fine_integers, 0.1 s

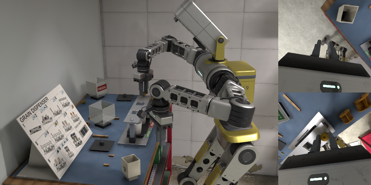R 363 -246 946, 1 -1 -100, -71 -71 0, 27. L 343 369 976, 0 0 -100, 28 -96 0, 24. Base. Camera 484 1582 1628, -5 -94 -35, -100 6 -3
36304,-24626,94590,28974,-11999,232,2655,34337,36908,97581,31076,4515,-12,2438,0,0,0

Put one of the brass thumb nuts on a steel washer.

36300,-24625,94190,28972,-12012,286,0,34330,36910,97579,31075,4514,-13,2438,-5,-1,-3
